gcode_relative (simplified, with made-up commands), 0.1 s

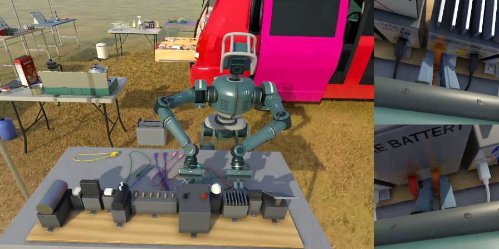R 638 -268 52, 65 -2 -76, -2 -100 1, 12. L 635 -34 52, 65 1 -76, 1 -100 0, 12. Base. Camera 1383 -285 894, -85 0 -52, -2 100 2

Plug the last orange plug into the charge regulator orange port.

T1 G91 G1 X0.0 Y0.0 Z0.0 A0.0 B0.0 C0.0 S0.0
T2 G91 G1 X-0.4 Y0.1 Z-1.4 A-0.2 B-2.5 C0.0 S0.0
